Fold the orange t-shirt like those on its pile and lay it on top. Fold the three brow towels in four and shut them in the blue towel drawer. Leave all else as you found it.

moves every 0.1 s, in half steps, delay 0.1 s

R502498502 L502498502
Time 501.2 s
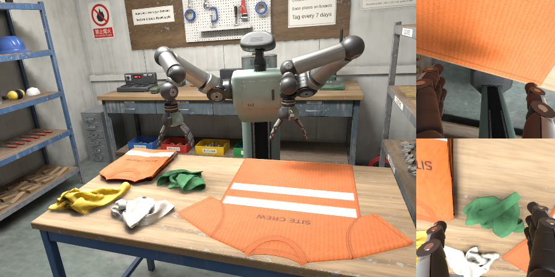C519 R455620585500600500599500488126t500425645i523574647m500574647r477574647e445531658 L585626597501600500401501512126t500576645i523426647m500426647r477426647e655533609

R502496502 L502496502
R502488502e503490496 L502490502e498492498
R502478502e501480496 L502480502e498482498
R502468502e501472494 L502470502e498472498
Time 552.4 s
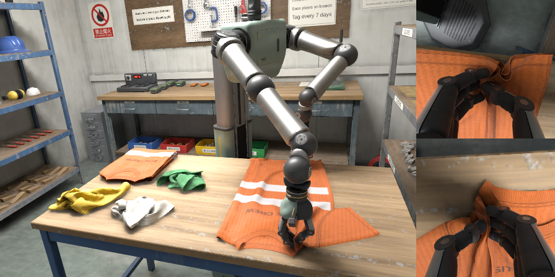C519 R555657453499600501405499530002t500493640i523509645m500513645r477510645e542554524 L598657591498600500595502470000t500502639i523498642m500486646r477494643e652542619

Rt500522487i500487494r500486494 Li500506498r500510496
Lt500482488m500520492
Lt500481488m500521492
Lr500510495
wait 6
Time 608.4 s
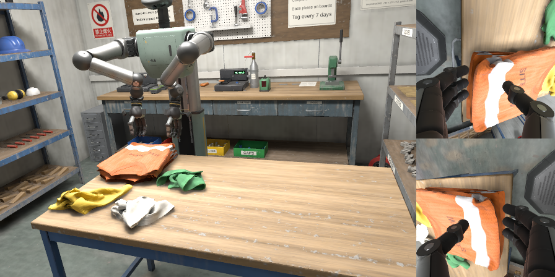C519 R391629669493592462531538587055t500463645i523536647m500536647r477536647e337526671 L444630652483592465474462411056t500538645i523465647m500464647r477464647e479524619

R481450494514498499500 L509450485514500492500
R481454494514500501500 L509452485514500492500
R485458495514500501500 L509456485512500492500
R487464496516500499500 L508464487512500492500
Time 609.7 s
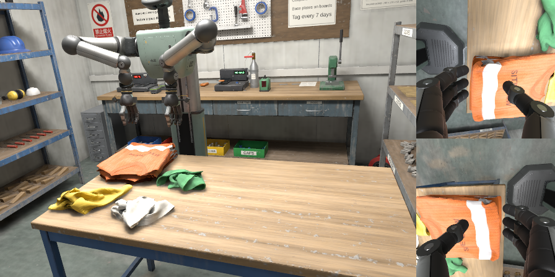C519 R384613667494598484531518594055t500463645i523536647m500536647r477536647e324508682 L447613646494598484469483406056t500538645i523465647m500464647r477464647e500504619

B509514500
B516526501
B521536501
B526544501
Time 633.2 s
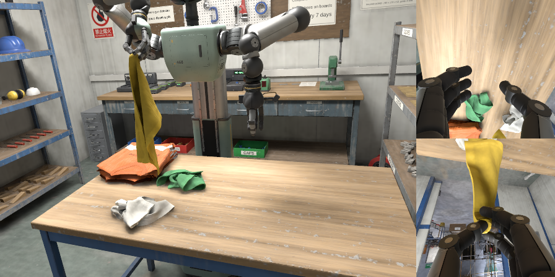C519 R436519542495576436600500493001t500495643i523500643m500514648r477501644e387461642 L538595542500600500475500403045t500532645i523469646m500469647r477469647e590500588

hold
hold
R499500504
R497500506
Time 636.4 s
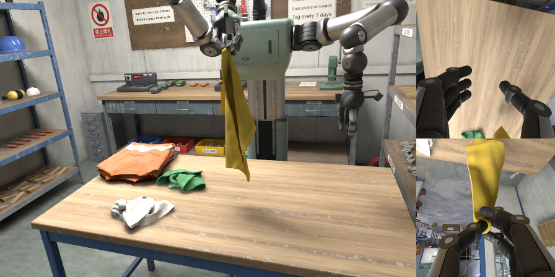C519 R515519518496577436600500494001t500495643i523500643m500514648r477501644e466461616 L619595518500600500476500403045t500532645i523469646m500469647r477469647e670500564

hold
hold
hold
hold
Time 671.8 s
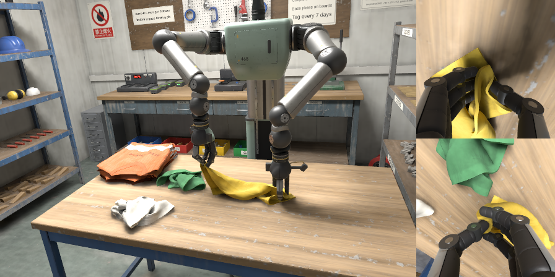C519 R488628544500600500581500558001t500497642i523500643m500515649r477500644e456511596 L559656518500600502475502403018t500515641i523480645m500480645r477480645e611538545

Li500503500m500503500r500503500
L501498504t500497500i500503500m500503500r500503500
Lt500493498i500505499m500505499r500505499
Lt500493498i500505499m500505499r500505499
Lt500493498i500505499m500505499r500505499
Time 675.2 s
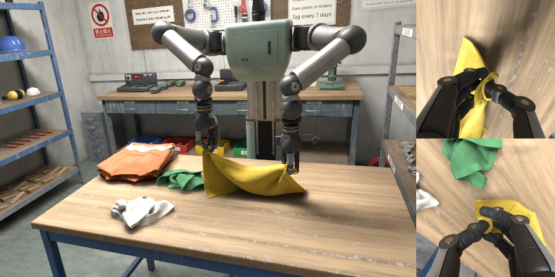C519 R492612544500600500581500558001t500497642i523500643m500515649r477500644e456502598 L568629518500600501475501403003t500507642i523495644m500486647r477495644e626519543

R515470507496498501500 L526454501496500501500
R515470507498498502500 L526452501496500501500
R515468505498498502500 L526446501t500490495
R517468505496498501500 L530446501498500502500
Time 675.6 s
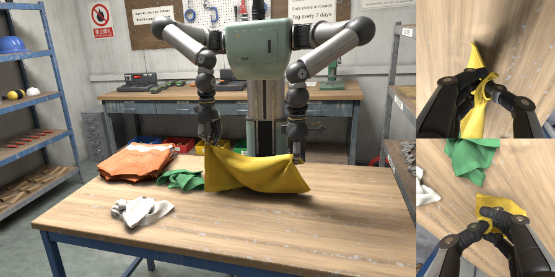C519 R495606544499600497580503560001t500497642i523500643m500515649r477500644e456497599 L574619517499600498475498403003t500507642i523495644m500486647r477495644e634513545

R519466508496496501500 L530448501496500501500
R519466508 L530448501496500499500
R519468509498498502500 L530448503496500499500
R517470507496498501500 L530448501496500501500
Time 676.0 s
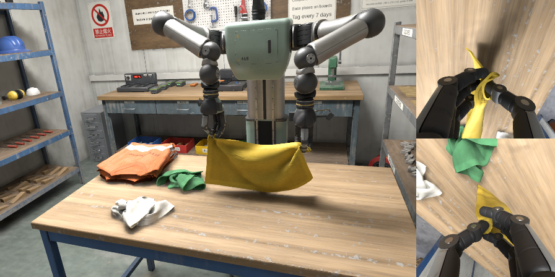C519 R499599545498600495579505561001t500497642i523500643m500515649r477500644e457493600 L580608517499600495475495403003t500507642i523495644m500486647r477495644e643507548

R519470508496498501500 L528450501496500501500
R517470507496498501500 L528452503
R517472509498498502500 L528456503496500499500
R515474509498498502500e512480502 L526458503496500501500e523472518
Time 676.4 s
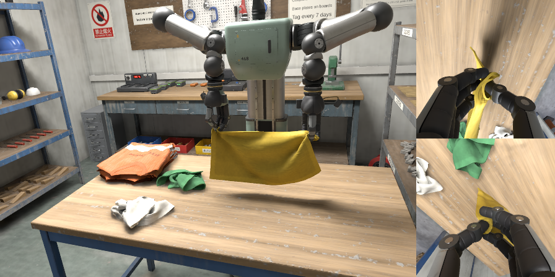C519 R503592546497600491578508562001t500497642i523500643m500515649r477500644e458489601 L587597517498600493475492403003t500507642i523496644m500486647r477495644e651502552

R515476507496496501500 L522462502496500501500e519462520
R513480506 L520466504496500501500
R509482506496498501500 L516470503496500499500
R507484505 L514476502496500499500
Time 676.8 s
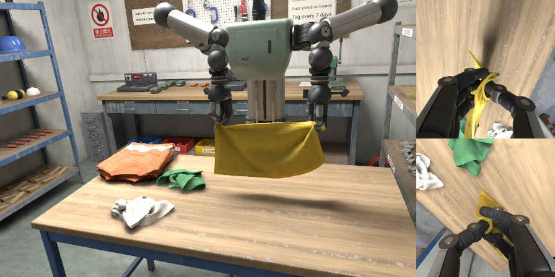C519 R506588547496599489577510564001t500497642i523500643m500515649r477500644e459485602 L592589517497599489475489404003t500507642i523496644m500486647r477495644e657496556

R503488505498498502500 L509480504496500501500
R501494504 L506488503
hold
hold
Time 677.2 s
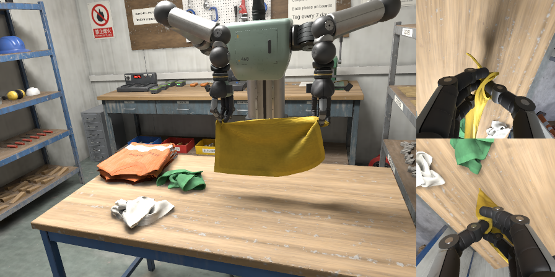C519 R508585548496599487576512564001t500497642i523500643m500515649r477500644e460484602 L594585517496599487476486404003t500507642i523496644m500487647r477495644e660496559

hold
hold
hold
R497498504 L497496504
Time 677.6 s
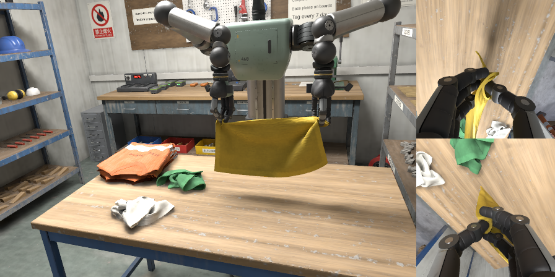C519 R508585547496599487576512564001t500497642i523500643m500515649r477500644e460484602 L594585517496599487476486404003t500507642i523496644m500487647r477495644e660496559

hold
hold
hold
hold
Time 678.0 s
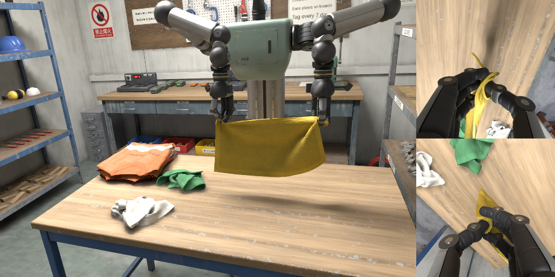C519 R508585548496599487576512564001t500497642i523500643m500515649r477500644e460484602 L594585517496599487476486404003t500507642i523496644m500487647r477495644e660495558

hold
hold
hold
hold
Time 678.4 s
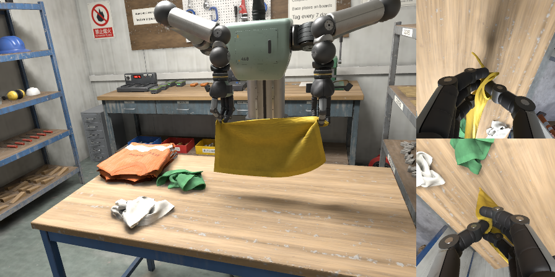C519 R508585548496599487576512564001t500497642i523500643m500515649r477500644e460484602 L594585517496599487476486404003t500507642i523496644m500487647r477495644e660495558

hold
hold
hold
hold
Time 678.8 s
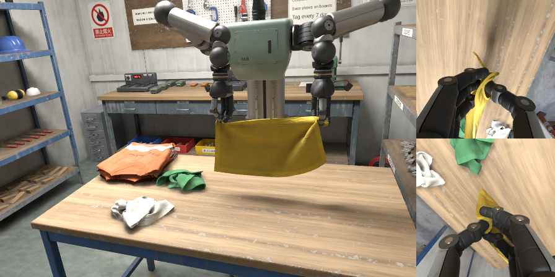C519 R508585548496599487576512564001t500497642i523500643m500515649r477500644e460484602 L594585517496599487476486404003t500507642i523496644m500487647r477495644e660495558

hold
hold
hold
hold
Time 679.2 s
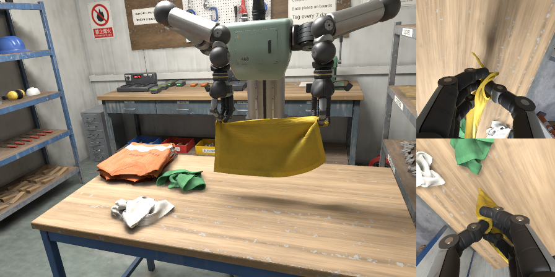C519 R508585548496599487576512564001t500497642i523500643m500515649r477500644e460484602 L594585517496599487476486404003t500507642i523496644m500487647r477495644e660495558

hold
hold
hold
hold
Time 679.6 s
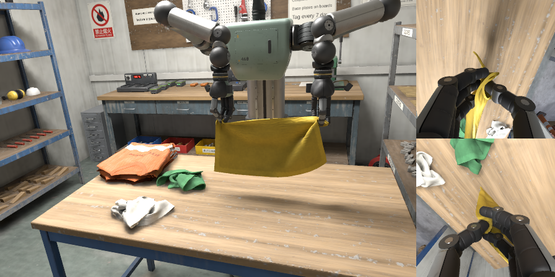C519 R508585548496599487576512564001t500497642i523500643m500515649r477500644e460484602 L594585517496599487476486404003t500507642i523496644m500487647r477495644e660495558

hold
hold
hold
hold
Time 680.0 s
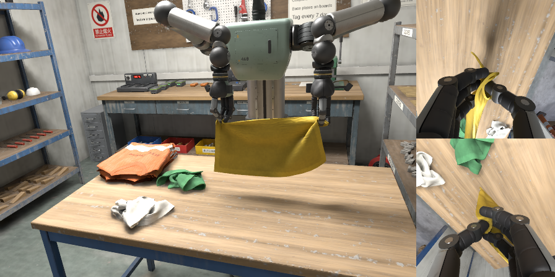C519 R508585548496599487576512564001t500497642i523500643m500515649r477500644e460484602 L594585517496599487476486404003t500507642i523496644m500487647r477495644e660495558

hold
hold
hold
hold
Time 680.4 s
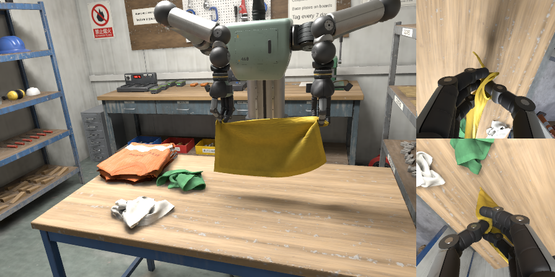C519 R508585548496599487576512564001t500497642i523500643m500515649r477500644e460484602 L594585517496599487476486404003t500507642i523496644m500487647r477495644e660495558

hold
hold
hold
hold
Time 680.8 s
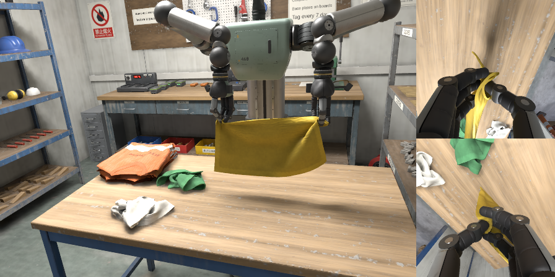C519 R508585548496599487576512564001t500497642i523500643m500515649r477500644e460484602 L594585517496599487476486404003t500507642i523496644m500487647r477495644e660495558

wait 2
R497506504500498500500 L500508502
R496516501500496500500 L500518500
R494526501500494502500 L500526500
R494530501500494502500 L500528498
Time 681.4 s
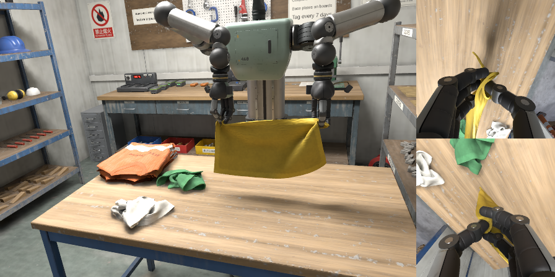C519 R507587547496599487575512566001t500497642i523500643m500515649r477500644e460485602 L594587517496599487476486404003t500507642i523496644m500487647r477495644e659496558

R494534501500494500500 L500532498
R496534501500494500500 L500534498
R496534501500494500500 L502534500
R496534501500494502500 L504532503
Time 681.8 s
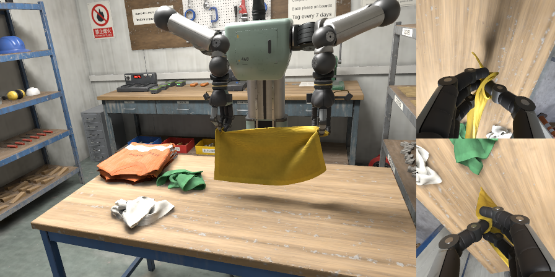C519 R506595547496599487571512569001t500497642i523500643m500515649r477500644e459489600 L594595516496599487476487404003t500507642i523496644m500487647r477495644e659500557

R499532508 L503530505500500500500
R502532513502498498500 L504530509502500498500e489508492
R503532519504498499500 L507530518504500499500
R504534523504498499500e501518492 L510532524
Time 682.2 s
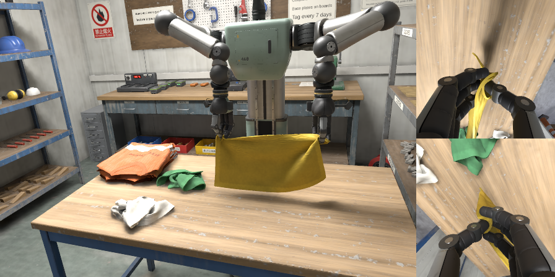C519 R507602548496599488569511571001t500497642i523500643m500515649r477501644e460493598 L595602517497599488475487404003t500507642i523496644m500487647r477495644e658503555

R506534532502498498500e503518492 L513534531502500498500
R510534536502498498500 L514534535504500499500
R511536543504498499500 L515536541
R512538547504498501500 L514536545502500498500
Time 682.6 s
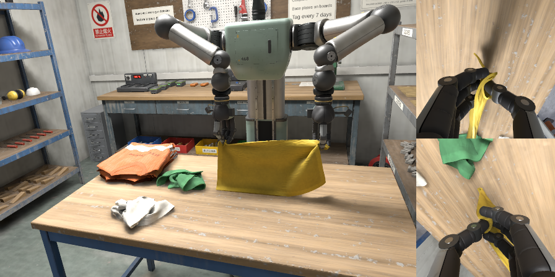C519 R509610553497599490568509573001t500497642i523500643m500515649r477501644e460497597 L597610522498600491475490404003t500507642i523496644m500486647r477495644e659506555

R513536549504498501500 L516534548504500499500
R513534549504498499500 L518534548e519532508
R515534552504498499500 L517534550504500501500e521536510
R515534552502498498500 L517532552504500499500
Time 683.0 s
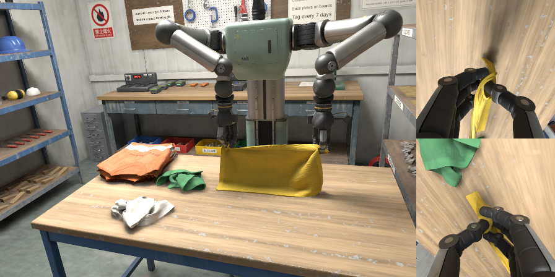C519 R512618563498600493567506574001t500497642i523500643m500515649r477501644e460502595 L600618532498600493475493403003t500507642i523496644m500486647r477495644e663511557

R515532552502498498500 L517530550
R513528551504498499500 L515528550502500498500
R512526547504498499500e507518493 L514526545504500499500
R511524543504498499500 L515524541
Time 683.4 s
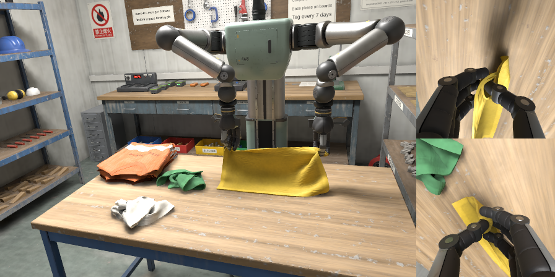C519 R515625573499600496566504575001t500497642i523500643m500515649r477501644e460508594 L604625542499600496475496403003t500507642i523496644m500486647r477495644e666516559

R511522539504498499500 L513520539504500499500
R510518534504498501500 L510518534
R507516530504498501500 L508514526504500499500
R504512523504498499500 L506510521
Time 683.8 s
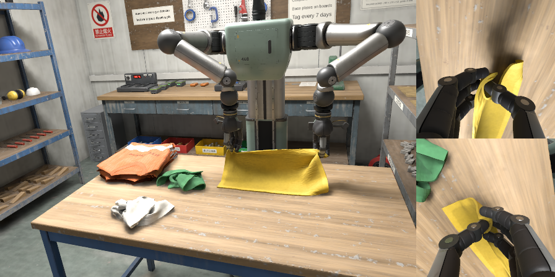C519 R518630581500600498564502576001t500497642i523500643m500515649r477501644e461512593 L606630550500600498475498403003t500507642i523496644m500486647r477495644e668519560

R500506512502498498500 L504504513
hold
hold
hold
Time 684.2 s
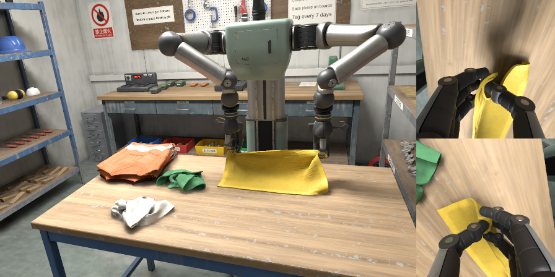C519 R519632583500600500563500577001t500497642i523500643m500515649r477501644e461513592 L607632552500600500475500403003t500507642i523496644m500486647r477495644e669520560

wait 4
R499498508 L501492506
R500498512 L503488509
R501496514 L504484511
R503496515 L503482515
R503496517 L505482517
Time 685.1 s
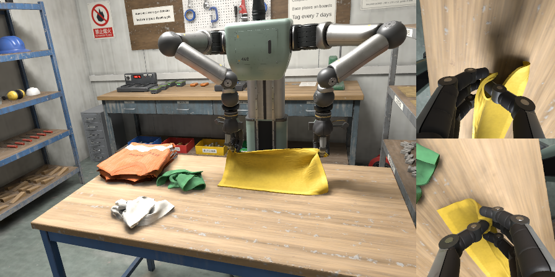C519 R519631585500600500563500577001t500497642i523500643m500515649r477501644e461513592 L608630554500600500475500403003t500507642i523496644m500486647r477495644e670520561

R503498519 L505484517
R502498521 L505486517
R502498521 L505490517
R504498521 L507496519
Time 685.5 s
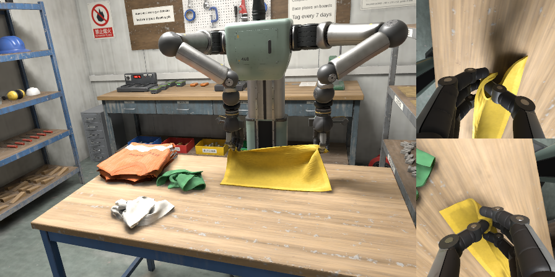C519 R521631588500600500563500577001t500497642i523500643m500515649r477501644e462514592 L609627557500600500475500403003t500507642i523496644m500486647r477495644e672519563

R504500521 L509502520
R504502521 L508508522
R504502523e511500494 L508514522
R504502523 L506518521e509518506
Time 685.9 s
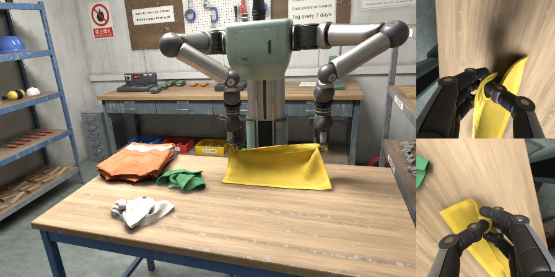C519 R522631592501600500563500577001t500497642i523500643m500515649r477501644e462515592 L610628561500600500475500403003t500507642i523496644m500486647r477495644e674520564

R502502521 L507516519
R503502517 L505514517
R501500514 L504510513e503512505
L503504509e505510505
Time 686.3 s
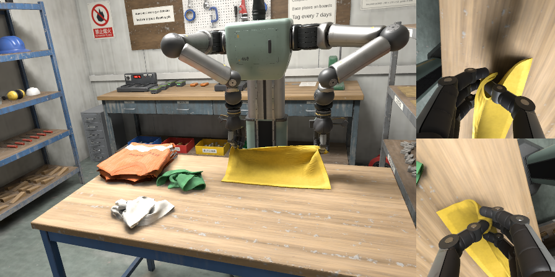C519 R523632595500600500563500577001t500497642i523500643m500515649r477501644e464515591 L611632565500600500476500403003t500507642i523496644m500486647r477495644e675523566

Le506504503
hold
hold
hold
R494502497 L497500495
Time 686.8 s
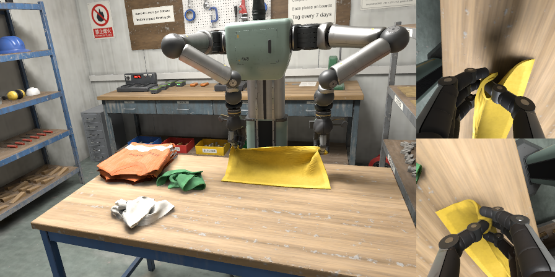C519 R524632596500600500563500577001t500497642i523500643m500515649r477501644e464515590 L612633565500600500475500403003t500507642i523496644m500486647r477495644e675525566

R492504490 L496502491
R491506484 L494502487
R489508482 L493504482
R487510479 L491506480
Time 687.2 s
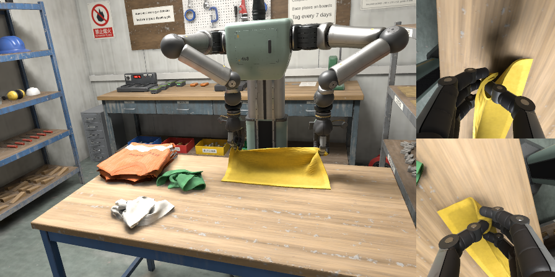C519 R523633594500600500563500577001t500497642i523500643m500515649r477501644e464516591 L611634563500600500475500403003t500507642i523496644m500486647r477495644e674525565

R486510477 L490506478
R486510475 L490506476
R486512475 L490506476
R484512475 L490506476
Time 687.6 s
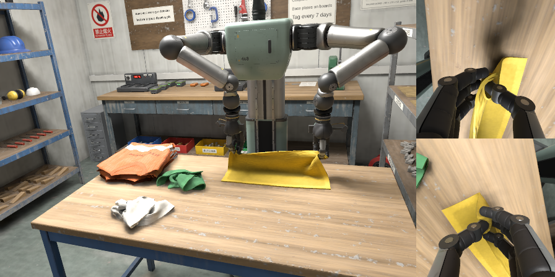C519 R520636588501600500563500577001t500497642i523500643m500515649r477501644e462517592 L609635558500600500475500403003t500507642i523496644m500486647r477495644e672525563

R484512475 L490508476500500500500
R486514475502504498500e486518508 L490510476504500501500
R484518475505506495500e477530514 L492512476506500499500
R482520474507508493500e479532514 L491514474507500497500
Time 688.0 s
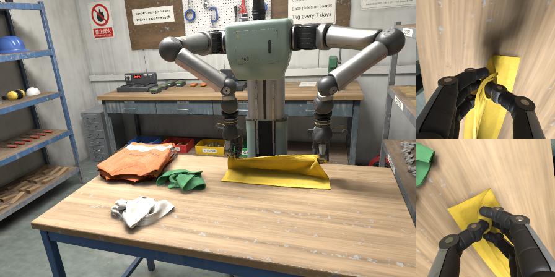C519 R518639582501600501564499577001t500497642i523500643m500515649r477501644e461520592 L607638553500600501475501403003t500507642i523496644m500486647r477495644e668526560

R483522472507508493500e486522510 L489514472507500497500
R483524470505508495500 L489516470506500499500i500502500
R485528471505508495500 L491520472506500499500m500512496
R485524471507508493500 L491518472508500499500
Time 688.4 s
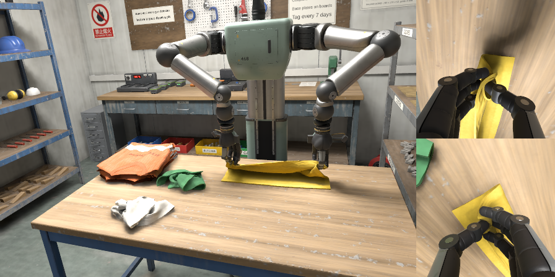C519 R515644576506600506568492573001t500497642i523500643m500515649r477501644e458525594 L605642547502600507476507403003t500507642i523496644m500486647r477495644e662528557

R484524475507508493500 L491516472509500497500
R484522477505508493500 L492516474507500497500
R486520479505508495500 L494514479507500497500
R487516483507508495500 L495510485506500499500
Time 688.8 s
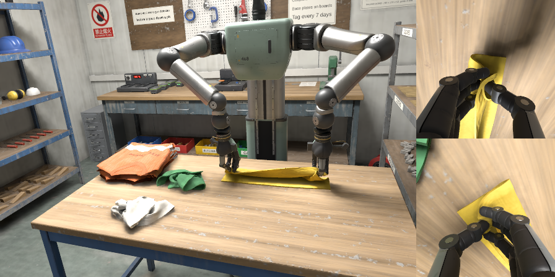C519 R513649570512599510571485568001t500497642i523500643m500515649r477502644e458529595 L603646540503599513476513404003t500506642i523497644m500486647r477495645e655530553

R490510488507508495500 L496506489506500499500
R493504495503506496500
hold
hold
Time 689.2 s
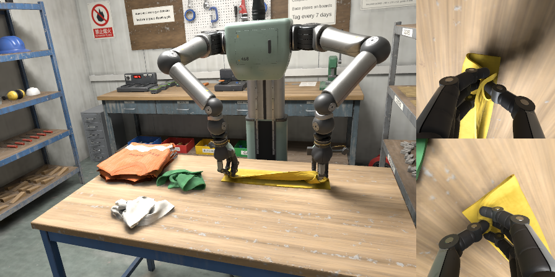C519 R512652567516598514574479564001t500497642i523500643m500515649r477502645e458532595 L602648538504599517476517405003t500506642i523497644m500486647r477495645e651532551

hold
hold
Rt500506497i500501500m500485494r500499499 Lt500493497i500499500m500511496r500501499
Rt500499500i500506502m500490496r500503501 L502498500t500499501i500496502m500507498r500498501
Rt500492503i500510503m500494498r500507502 Lt500505503i500493503m500504499r500496502
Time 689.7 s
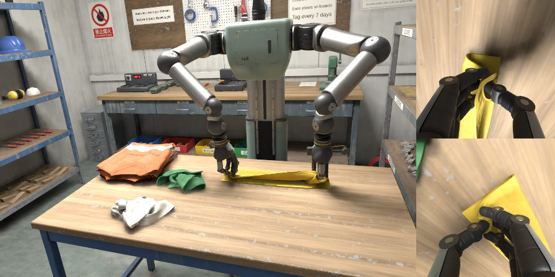C519 R512652567516598513574479564001t500497642i523500643m500515649r477503645e458532595 L602648538504599517476517405003t500506642i523496644m500486647r477494645e651532551

Rt500491503i500510503m500494498r500507502 Lt500506503i500493503r500496502
Rt500491503i500508502m500494497r500506501 Lt500506502i500494502r500497501
R500498502t500494502i500503501m500493497 Lt500505501r500497500
Rt500493501i500503500m500497497r500506500 Lt500506501i500496500m500501499r500496500
